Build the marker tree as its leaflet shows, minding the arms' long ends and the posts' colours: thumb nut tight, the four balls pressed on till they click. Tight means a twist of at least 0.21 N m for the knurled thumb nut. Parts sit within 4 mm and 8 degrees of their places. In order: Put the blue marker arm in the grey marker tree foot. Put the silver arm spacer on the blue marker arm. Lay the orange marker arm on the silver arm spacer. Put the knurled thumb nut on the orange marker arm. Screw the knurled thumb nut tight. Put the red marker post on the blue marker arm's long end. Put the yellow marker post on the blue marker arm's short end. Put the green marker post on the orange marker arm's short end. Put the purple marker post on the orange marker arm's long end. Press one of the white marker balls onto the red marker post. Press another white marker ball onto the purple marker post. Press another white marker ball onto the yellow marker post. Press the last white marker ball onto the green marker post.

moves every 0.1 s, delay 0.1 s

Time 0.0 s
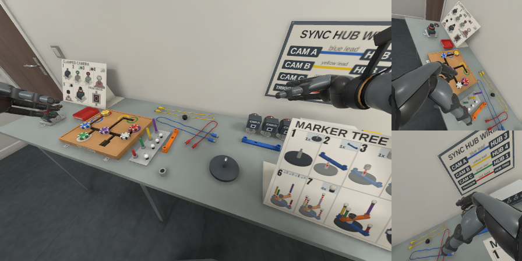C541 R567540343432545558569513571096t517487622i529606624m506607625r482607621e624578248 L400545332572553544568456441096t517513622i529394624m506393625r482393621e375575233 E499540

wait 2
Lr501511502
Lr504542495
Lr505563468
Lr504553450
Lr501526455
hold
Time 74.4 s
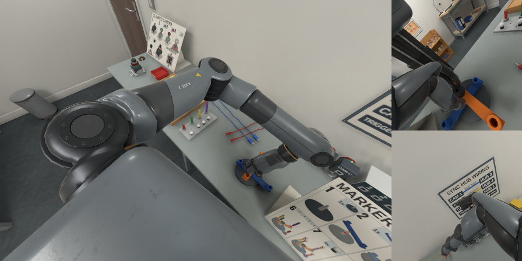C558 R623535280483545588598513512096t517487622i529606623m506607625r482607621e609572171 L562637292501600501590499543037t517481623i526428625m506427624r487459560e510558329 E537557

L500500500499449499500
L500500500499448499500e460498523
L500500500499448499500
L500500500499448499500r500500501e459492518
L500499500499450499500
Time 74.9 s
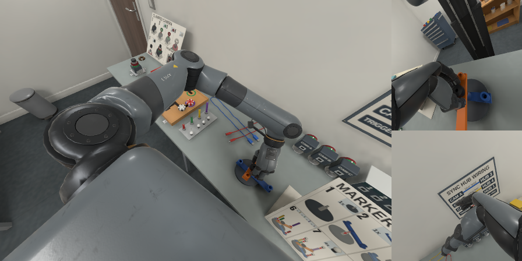C558 R623535280483545588598513512096t517487622i529606623m506607625r482607621e609572170 L562637292500600501516498599036t517480623i526427625m506427624r487460566e491558341 E537557

L499499500499455499500e469484511
L499500499499461498500
L500500499499464498500
L500499498499466499500
L499500497499468499500e474525501
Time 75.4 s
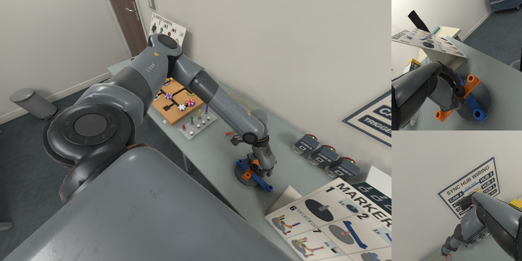C558 R623535280483545588598513512096t517487622i529606623m506607625r482607621e609572170 L563638292500600501439499579036t517480623i526427625m506427624r487460567e476551346 E537557

L498501497499466499500
L498501499500459499500
L500500500500453499500
L501500499500449499500
L501500499501448499500e503550477
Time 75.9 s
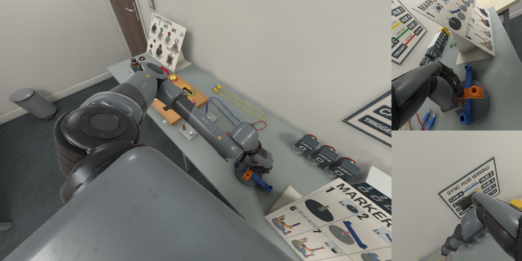C558 R623535280483545587598512512096t517487622i529606623m506607625r482607621e609572170 L563638292500600500402500518036t517480623i526427625m506427624r487460567e463573343 E537557

L501500500501448499500
L502500500501449499500
L501499500501449500500e532538467
L500499500502452500500
L500499500502465500500
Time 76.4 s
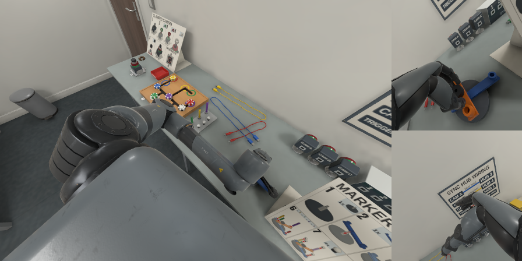C558 R623535280483545587598513512096t517487622i529606623m506607625r482607621e609572170 L563637292501600499436500423036t517480623i526427625m506427624r487460567e474600324 E537557

L500499499501479500500
L500499500501485500500
L499500500501486500500
L500500498500486500500e517493502
L501500499499486500500e532461529
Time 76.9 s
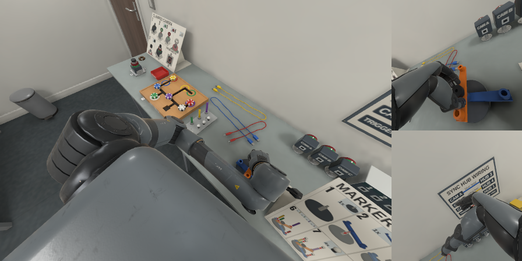C558 R623535280483545588598512512096t517487622i529606623m506607625r482607621e609572170 L563637292501600500467501406036t517480623i526427625m506427624r487460567e479605317 E537557

L500500502500486501500e536447535
L499499504500491501500e523463520
L499499502e509485507
hold
L499499500500500500500
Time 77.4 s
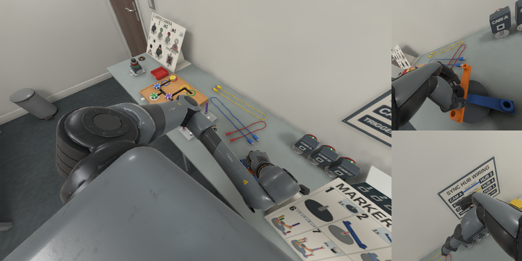C558 R623535280483545588598513512096t517487622i529606623m506607625r482607621e608573170 L563638292501600500485500401036t517480623i526427625m506427624r487460567e490588328 E537557

Lt499498500i500502500m500502500
Lt499495500i500505500m500505500
hold
L500500500500501500500t500496500i500505500m500505500
Lt500501500i500505500m500505500
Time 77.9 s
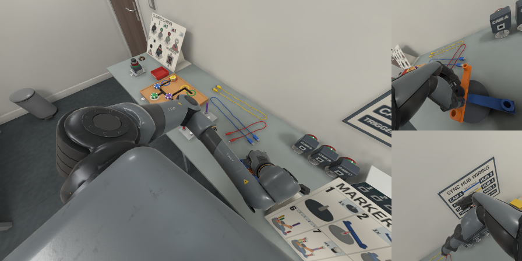C558 R623535280483545588598513512096t517487622i529606623m506607625r482607621e609572170 L563637292501600500485500401028t516477624i525432625m506432624r487460567e491588328 E537557

L500500500500501500500i500505500m500505500
Lt501496499i500502499m500501499
L500500499500501500500t502482496i500506498m500506497r500499498
L499500499500503500500t503471491i499511496m500510495r500500497
L500500500500519500500t503468489i499514495m500513494
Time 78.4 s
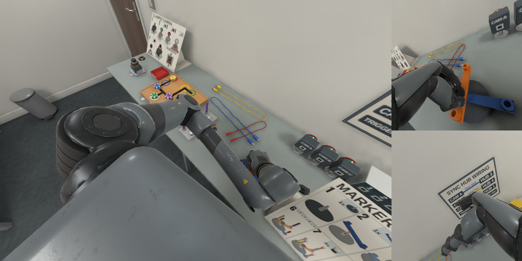C558 R623535280483545588598513512096t517487622i529606623m506607625r482607621e609572170 L563637292501600500483500401025t517476623i525434624m506434624r487460566e491588328 E537557

L500500501500537501500i499515495m500514494r500500497e483471526
L500500501500547500500i499515495r500500497
L500500501500551500500r500500497e471460528
L500499501500552500500m500514495r500500497
L500499501500552500500e471460519
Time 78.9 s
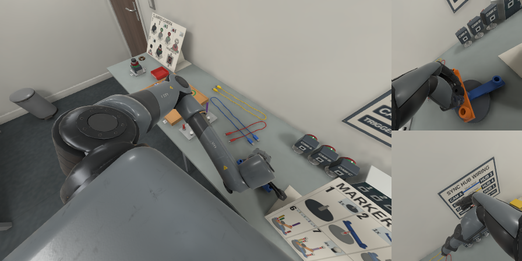C558 R623535280483545588598512512096t517487622i529606623m506607625r482607621e609573170 L563638292501600500427501432022t516474623i525435624m506435624r487460562e482574340 E537557

L500499501500552500500r500499497
L500499501500552500500
L500499500500551500500e502451506
L500499500499551500500r500499498
L500499500499548500500
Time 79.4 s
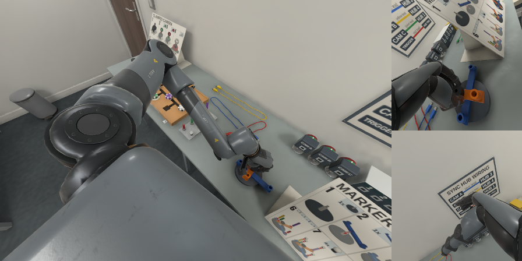C558 R623535280483545588598512512096t517487622i529606623m506607625r482607621e609572170 L563638292500600501402500522022t516474623i525435624m506435624r487459558e474552346 E537557

L501498499499544500500
L502497500500544500500e577427448
L502497501501548500500
L502496501501550500500
L501496500501552501500e537502468
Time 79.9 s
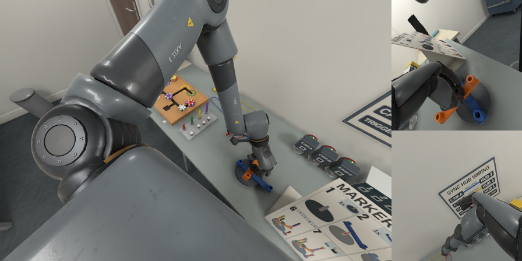C558 R623535280483545588598512512096t517487622i529606623m506607625r482607621e609572170 L562638291502600500455501589022t516474623i525435624m506435624r487458556e505518328 E537557

L500497500501552501500e522518487
L498497500501552502500e516526495
L498497500501552502500e513529497
L498497500501552501500e512530497
L498497500501551501500e510528496
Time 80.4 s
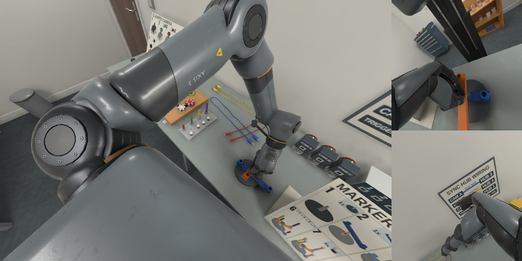C558 R623535280483545587598513512096t517487622i529606623m506607625r482607621e608572170 L562638291501600500556500583022t516474623i525435624m506435625r487458556e518530319 E537557

L498497501501550501500e509526495
L498497501501551501500e509522493
L499497501501551501500
L499497501501540500500e510497486
L499497500501519500500
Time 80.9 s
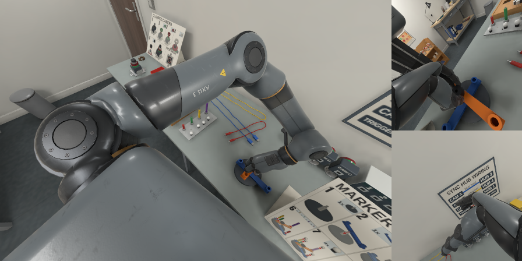C558 R623535280483545587598513512096t517487622i529606623m506607625r482607621e608573170 L562639292501600499599499511022t516474623i525435624m506435625r487458556e523539316 E537557

hold
hold
hold
L499500500500500500500
hold
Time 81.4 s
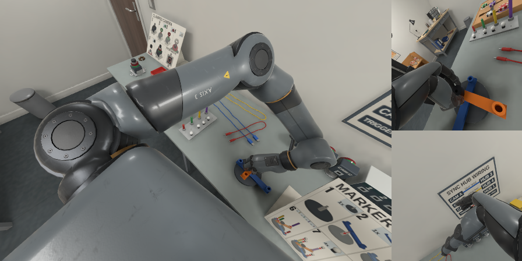C558 R623535280483545588598513512096t517487622i529606623m506607625r482607621e608573170 L562639292501600500600499494022t516474623i525435624m506435625r487458556e524539314 E537557

hold
hold
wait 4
L499498500t504478493i499510497m500510495r500499500
L499496500501499500500t501494499i500503499m500503499r500499500
Lt500501500i500499500m500499500r500501500
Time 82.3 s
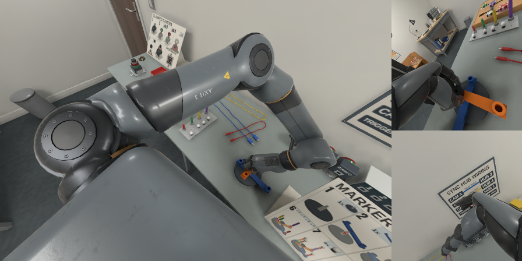C558 R623535280483545588598513512096t517487622i529606623m506607625r482607621e608573170 L562639292500600500600499494022t516474623i525435624m506435624r487458556e524539314 E537557

Lt500501500i500499500m500499500r500501500
L499497500500499499500t500501500i500498500m500498500
L499499500500496499500t500501500i500497500m500498500
L500500500499479500500t500504500i501494500m500494500r500500502
L500501500499461500500t501504499r500501505
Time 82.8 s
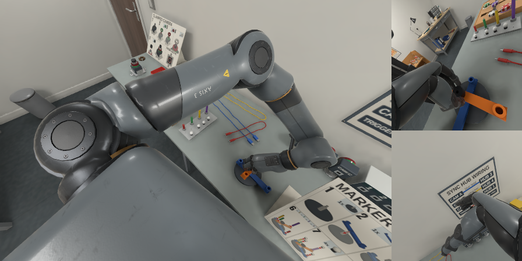C558 R623535280483545588598513512096t517487622i529606623m506607625r482607621e608573170 L562638292501600501600499498029t516478624i525433624m506432625r487458556e524538315 E537557

L500501501500452499500t501502500r500501508
L500501501500450499500t501500500i500498500r500502506
L499500500499449499500r500500505
L499500499499449499500t500499500r500500503e469498528
L500500499499448499500
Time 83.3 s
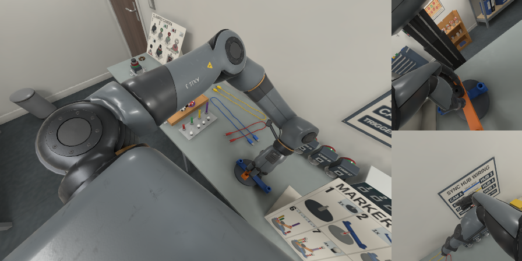C558 R623535280483545588598513512096t517487622i529606623m506607625r482607621e608573170 L562638292501600501560499580036t517480623i526427624m506427625r487460565e510542331 E537557

L500501499499448499500
L500501500499449499500
L500500500499449499500
L500500499500449499500
L500500499500448499500
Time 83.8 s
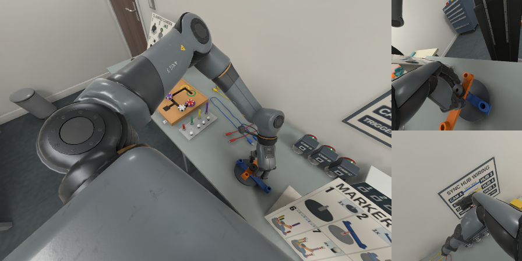C558 R623535280483545588598513512096t517487622i529606623m506607625r482607621e609573170 L563638292500600501479500598036t517480623i526427624m506427625r487460566e494539340 E537557

L501499499500449499500
L501499498500449498500
L501499499500448498500
L500500499500448499500e519481487
L500500500500449499500
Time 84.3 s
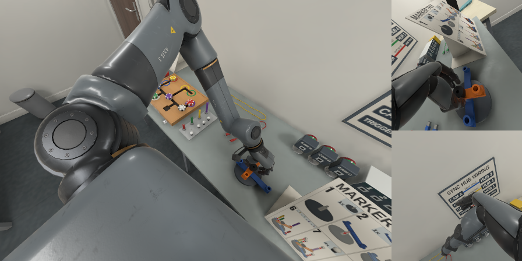C558 R623535280483545588598513512096t517487622i529606623m506607625r482607621e609573170 L563638291501600500407501537036t516480623i526427624m506427625r487460566e491527339 E537557

L499500501501448499500e527497485
L499500501501448500500
L500500500501449500500e531510483
L499501500501449500500t501498500e530515483
L499500500501448500500
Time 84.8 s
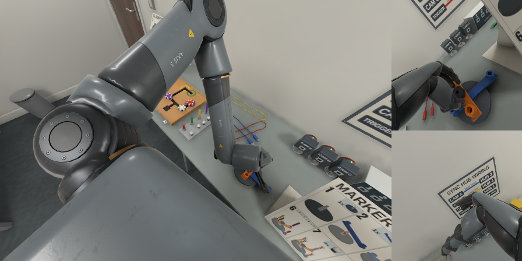C558 R623535280483545588598513512096t517487622i529606623m506607625r482607621e609573170 L563638292501600499416500445037t516481623i526427624m506427625r487460566e504527333 E537557

L500500500501449500500e523524487
L499500500501452500500
L499500499501470501500
L499500499501489501500
hold
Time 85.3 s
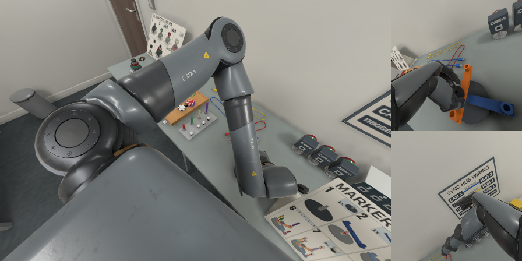C558 R623535280483545588598513512096t517487622i529606623m506607625r482607621e608573170 L563638293501600500484500401036t517479624i526427624m506427625r487460566e513538327 E537557

hold
L500500500500501500500t500498500i500502500m500503500
Lt500495500i500504500m500505500
L500500500500501500500m500505500
Lt500501500i500504500m500506500
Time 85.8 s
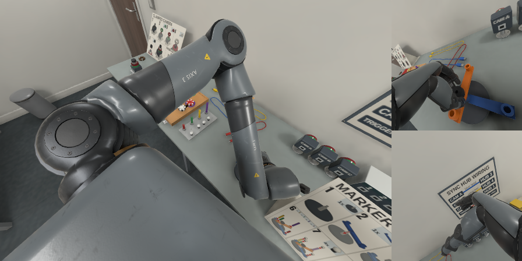C558 R623535280483545588598513512096t517487622i529606623m506607625r482607621e609573170 L563638292501600500485501401032t517478624i526429624m506429625r487460566e514539327 E537557

L500500500500501500500i500504500m500506500
Li500504500m500506500
L500500500500501500500i500504500m500500499
L500500500500504500500i500504500m500499499
L500500499500521500500i500504500e494487504
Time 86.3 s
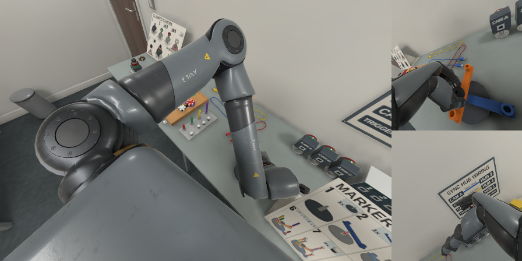C558 R623535280483545588598513512096t517487622i529606623m506607625r482607621e608573170 L563638292501600500484501401028t517479624i525435624m506435625r487460566e514538326 E537557

L500500500500538500500i500504500
L499500500500548500500t500493499i500502499m500503499e481475511
L498500500500551500500t501480496i500506498m500508497r500500498
L498499500500553500500t502470491i499512496m500513495r500500497e473479514
L499499501500552500500t502469490i499514495m500513495
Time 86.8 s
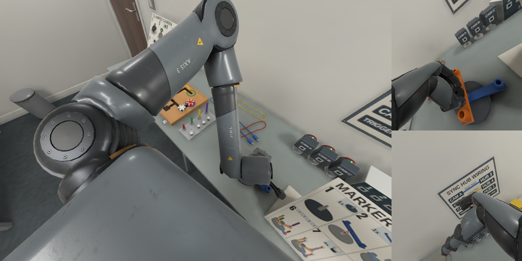C558 R623535280483545588598513512096t517487622i529606623m506607625r482607621e609573171 L563638292501600500426501433024t518477624i525437624m506435624r487460566e507529331 E537557

L500499502500552500500t502469489i499516494m500515494r500500497e470490515
L500499502500551500500r500500497
L500499502500552501500
L500500503500552501500r500500497
L500500503500552500500
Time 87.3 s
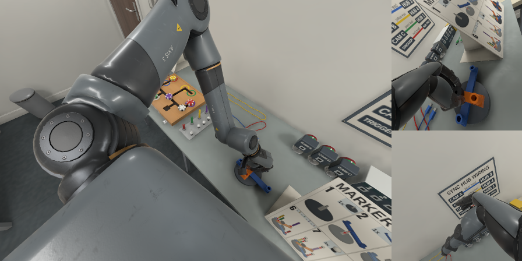C558 R623535280483545588598512512096t517487622i529606623m506607625r482607621e609573171 L563638291500600500403500523021t518476623i525438624m506436624r487460561e493526338 E537557

L500500504500552500500
L501500504500552500500t501470489r500499498
L502500504500552500500
L502500504500551501500
L503500503500551501500t500470490r500499498
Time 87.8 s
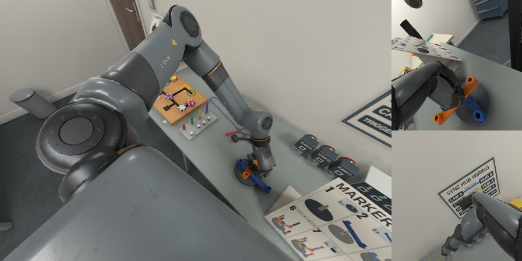C558 R623535280483545588598512512096t517487622i529606623m506607625r482607621e609573171 L562638291501600500464500593021t519475623i525438624m506436624r487459558e492538341 E537557

L503499503501552500500
L503499502501551500500
L504499502501551501500
L504499501501551501500
L504499501501552500500
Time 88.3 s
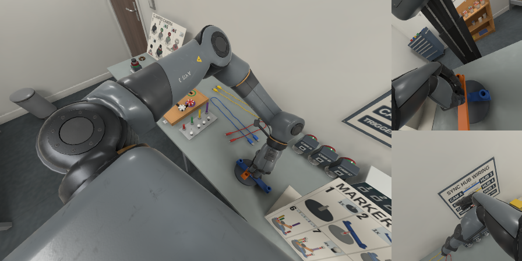C558 R623535280483545588598512512096t517487622i529606623m506607625r482607621e609573170 L562638292501600500563500577021t518475623i525437624m506435624r487458556e513543328 E537557

L504498500500552500500
L504498500501551501500
L503498499501548500500
L503498499501530500500
hold
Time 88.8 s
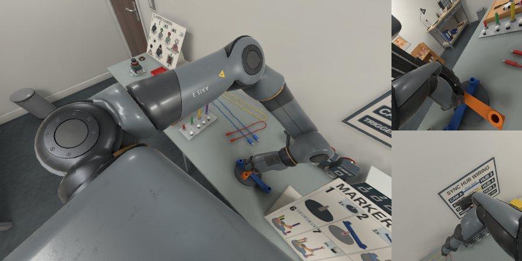C558 R623535280483545588598513512096t517487622i529606623m506607625r482607621e609573170 L562639292501600500600499498021t517475623i525437624m506435624r487458556e523540315 E537557

L502498498500502500500
hold
hold
Lt500478493i499512496m500513495r500499500
L502498498500499499500t500492499i500504499m500505499r500499500
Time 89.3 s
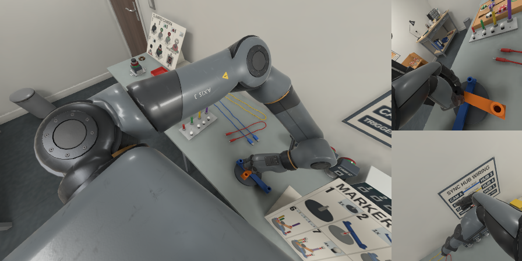C558 R623535280483545588598512512096t517487622i529606623m506607625r482607621e609573170 L562639292500600501600500494021t517475623i525437624m506435624r487458556e524540315 E537557

Lt500501500i500499500m500499500r500501500
Lt500501500i500499500r500501500
L502499498500499500500t500502499i500499499m500499499
L501499499500495500500i500499499m500499499e500499500
L500500499500479499500t500505500i500495500m500496500r500500502e494503509
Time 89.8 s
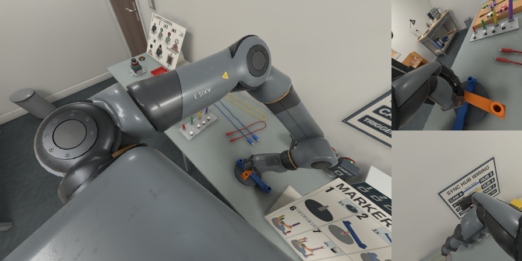C558 R623535280483545588598513512096t517487622i529606623m506607625r482607621e609573170 L562638292500600501600500496027t517477623i525434625m506432625r487458556e524540315 E537557

L500500499500461499500t500504500i501493500m500494500r500501505
L500500500499452499500t500502500i501493500m500494500r500502506
L500501500499449499500i500497500m500498500r500502506
L499501500499449499500r500500505e471501528
L499500500499448499500r500500504
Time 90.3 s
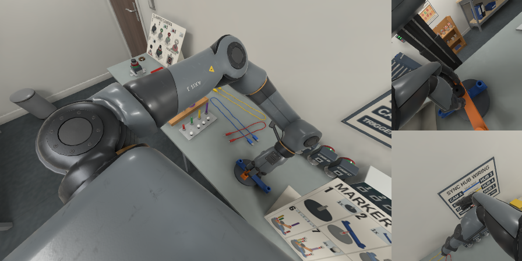C558 R623536280483545588598513512096t517487622i529606623m506607625r482607621e608573170 L563639292501600501575499567037t517480623i526426624m506426625r487460563e516544325 E537557

L500500499499449499500m500501500
L500500499499449499500
L499500500499449499500r500500501
L499500500499448499500
L500500499500448499500
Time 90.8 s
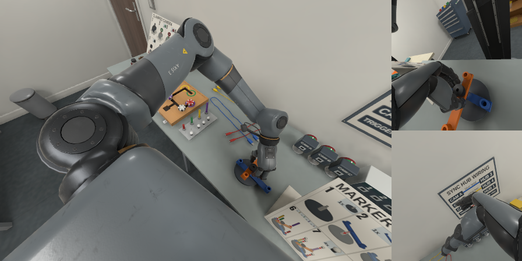C558 R623535280483545588598513512096t517487622i529606623m506607625r482607621e608573170 L563638292500600501488499599036t517480623i526427625m506427625r487460566e498542339 E537557

L500500499500448499500
L500499498499448499500
L500499498499449499500
L501499499500449499500e514469488
L501499499500448499500e523474483
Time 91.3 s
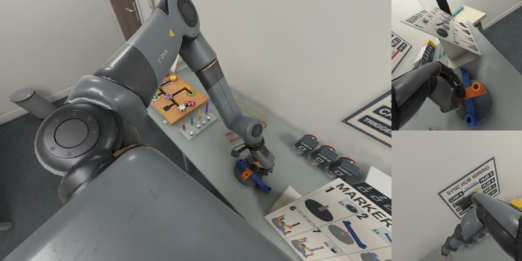C558 R623535280483545588598513512096t517487622i529606623m506607625r482607621e609573170 L564638292500600499412500548036t517480623i526427625m506427625r487460567e489531341 E537557

L499500500501448499500
L499500500501449499500t500498501e530492481
L499501501501448500500
L500500501501449500500
L499501500501448500500e523527491
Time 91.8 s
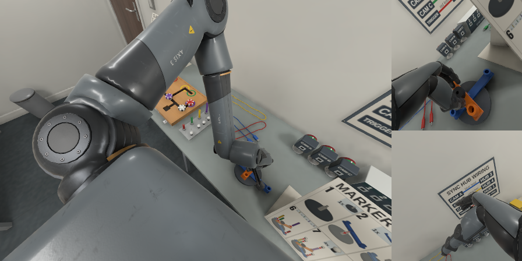C558 R623535280483545588598512512096t517487622i529606623m506607625r482607621e609573171 L563638292501600499411500454037t516481624i526427625m506427625r487460567e502524333 E537557

L499501500501449500500t500498499
L499500500501449500500
L499500500501452500500e520525487
L499500499501470501500
Lt501499500
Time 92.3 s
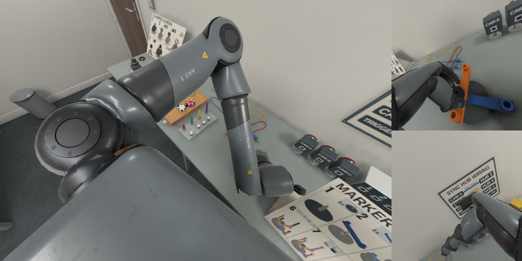C558 R623535280483545588598513512096t517487622i529606623m506607625r482607621e608573170 L563638293501600500483500401036t516479623i526427625m506427625r487460567e513539327 E537557

hold
hold
Lt500498500i500502500m500503500
Lt500496500i500505500m500505500
L500500500500501500500t500501500m500505500
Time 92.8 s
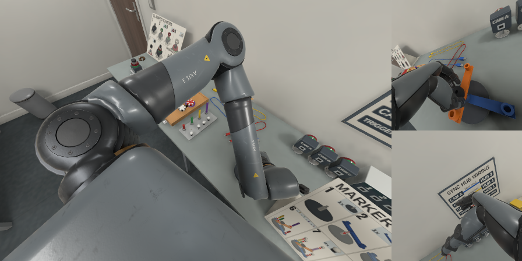C558 R623535280483545588598513512096t517487622i529606623m506607625r482607621e608573170 L563638292501600501484501401034t517479623i526428625m506428625r487460567e514540327 E537557

L500500500t500501500i500505500m500505500
L500500500500501500500i500505500m500505500
Li500505500m500505500
L500500500500501500500i500505500m500501500
L500500500500504500500i500505500
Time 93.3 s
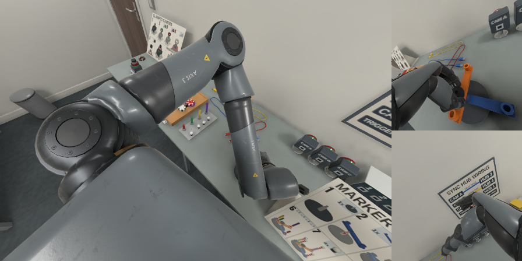C558 R623535280483545588598513512096t517487622i529606623m506607625r482607621e608573170 L563638292501600501483501402027t517479623i525435625m506435625r487460567e514539327 E537557

L500500500500520500500t500499500i500501500m500501499
L500500500500538500500t501488498i500505498m500507498r500500499e487480508
L499499500500548500500t502476494i499510496m500512495r500500497
L498499500500551500500t502468490i499514495m500515494e476476513
L499499500500551500500r500500497
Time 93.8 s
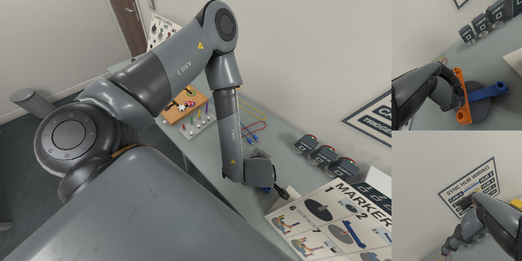C558 R623535280483545588598513512096t517487622i529606623m506607625r482607621e608573171 L563638292501600500432501427023t518477623i525438624m506436624r487460565e508532330 E537557

L499499501500552500500t501469490i499515495m500516494r500500497e471484514
L499499502500552500500r500500497
L499499502500552500500r500500497
L499500502500551500500
L500500503500551501500r500500497
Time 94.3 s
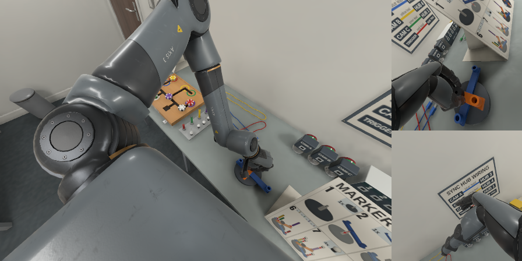C558 R623535280483545588598513512096t517487622i529606623m506607625r482607621e609573171 L563638291501600500401501515022t518476624i525439624m506437625r487460561e494526338 E537557

L500500504500552501500
L500500504500551500500
L501500505500551500500t500469489m500516493r500499499e504525503
L501500505500552501500
L502500505500551501500
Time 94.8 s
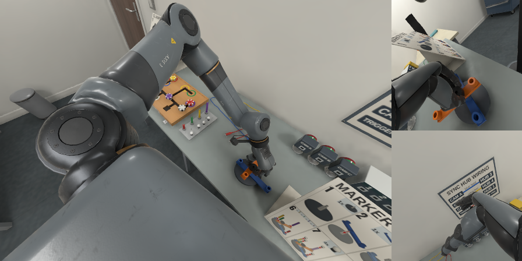C558 R623535280483545588598512512096t517487622i529606623m506607625r482607621e609573171 L562639291501600500455500590022t518476624i525438625m506436625r487459558e490537342 E537557

L503500504500551500500t500470489r500499499
L503500504501551500500
L504499503501551500500
L504499503501551500500
L504499502501551500500
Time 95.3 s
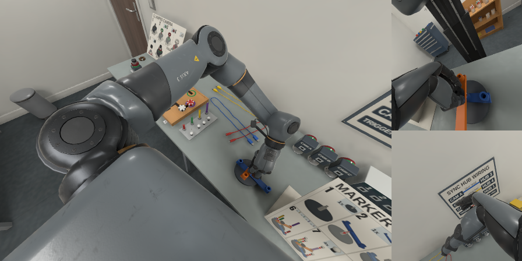C558 R623535280483545588598512512096t517487622i529606623m506607625r482607621e609573170 L562639292501600500548500588022t518475623i525438625m506436625r487458557e506543334 E537557

L505499501501551500500e533495468
L505498500501552500500
L504498500502551500500
L504498499501548500500
L503498499501530500500
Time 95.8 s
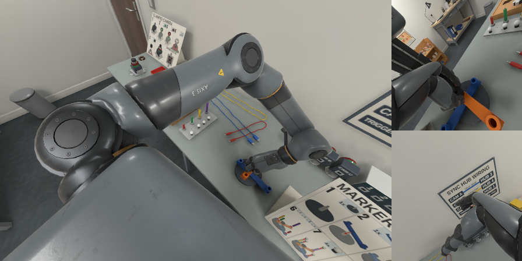C558 R623534280483546587598513512096t517487622i529606623m506607625r482607621e609572170 L562638292501600500599499512022t517475623i525438625m506435625r487458557e521541318 E537557

L503498498
hold
hold
L500500500500500500500t501471490m500518491r500499500
hold
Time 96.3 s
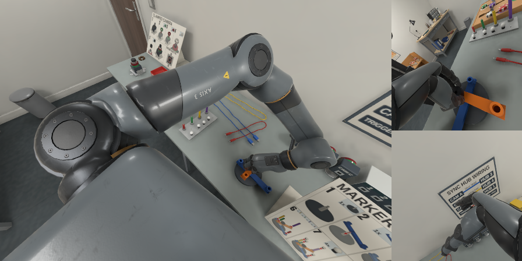C558 R623534280483545587598512512096t517487622i529606623m506607625r482607621e609572170 L562638292500600500600500494022t517475623i525438625m506435625r487458557e524539314 E537557

hold
hold
L500500500500500500500
hold
hold
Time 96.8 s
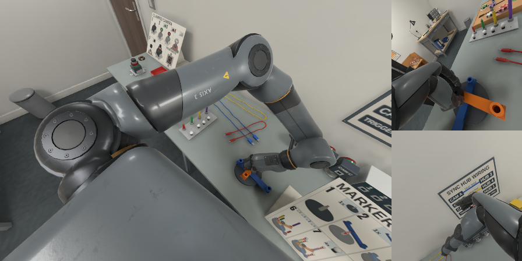C558 R623535280483545588598513512096t517487622i529606623m506607625r482607621e609572170 L562639293500600500600500494022t517476623i525439624m506436625r486457557e524539314 E537557

hold
Lt501472491i499513495m500516493
L501499499500500499500t500486497i500506498m500508497
L502498498t500501500i500499500m500501500
L503498498500499499500m500499500
Lt500502500i500499500m500499500
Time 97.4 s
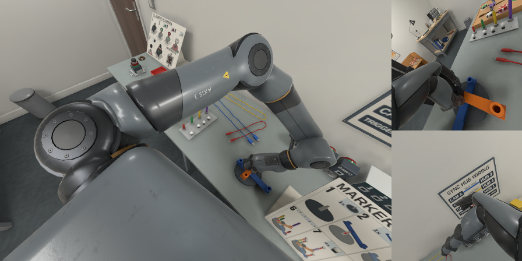C558 R623535280483545588598513512096t517487622i529606623m506607625r482607621e609572170 L562638292500600501600500494024t517476624i525437625m506435625r486457557e524539314 E537557

Li500499499m500499499
L501499499500496500500t500504500i500499500m500499499
L500500499500479500500t500505500i501492500m500494499r500501504
L500500499499461499500t500502500i501491500m500494499r500501505
L500500501499452499500i501491499m500495499r500501505
